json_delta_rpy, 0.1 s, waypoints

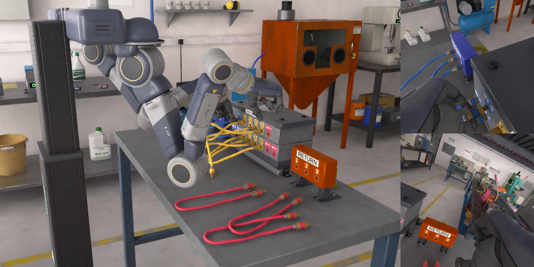R 397 -351 1167, 37 20 -91, 92 -17 34, 20, tips 15 23 125, 15 71 126, 6 43 74, -10 40 66, -21 40 59. L 595 152 993, 44 -17 -88, -10 -98 14, 6, tips 16 -31 124, 16 -59 125, 7 -45 63, -10 -43 56, -22 -41 51. Base. Camera -255 -1199 1445, 44 84 -31, 89 -46 0

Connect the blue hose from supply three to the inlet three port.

{"right": {"position": {"x": 0.0, "y": 0.8, "z": 0.2}, "rotation": {"roll": 0.1, "pitch": 0.3, "yaw": 0.0}, "thumb": {"thumb_x": -0.6, "thumb_y": 0.6, "thumb_z": -0.2}, "index": {"index_x": -0.3, "index_y": 0.2, "index_z": 0.1}, "middle": {"middle_x": -0.2, "middle_y": -0.1, "middle_z": -0.3}, "ring": {"ring_x": -0.1, "ring_y": 0.0, "ring_z": -0.6}, "little": {"little_x": 0.3, "little_y": 0.0, "little_z": 0.1}}, "left": {"position": {"x": 3.9, "y": -0.6, "z": 2.3}, "rotation": {"roll": -0.1, "pitch": -0.2, "yaw": 0.8}, "grip": 0.00, "thumb": {"thumb_x": 2.5, "thumb_y": -15.5, "thumb_z": -5.0}, "index": {"index_x": 2.5, "index_y": 14.5, "index_z": -5.0}, "middle": {"middle_x": -0.1, "middle_y": 0.3, "middle_z": 0.7}, "ring": {"ring_x": -0.1, "ring_y": -0.3, "ring_z": -0.1}, "little": {"little_x": 0.5, "little_y": 0.1, "little_z": 0.0}}, "base": {"forward": 0.0, "left": -0.1, "turn_left": 0.0}}
